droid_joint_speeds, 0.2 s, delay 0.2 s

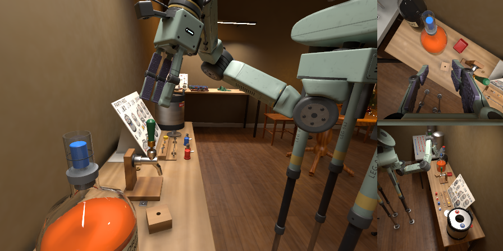R joints 50 109 -59 103 -76 99 41, 708 74 353, 32 11 -94, 34 -94 0, 52. Torso joints 611. Base. Camera 737 437 403, -24 -93 -29, -97 24 3

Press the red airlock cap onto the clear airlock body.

[0.00, 0.00, 0.00, 0.00, 0.00, 0.00, 0.00, 0.57, 0.000, -0.002, -0.059, 0.00]
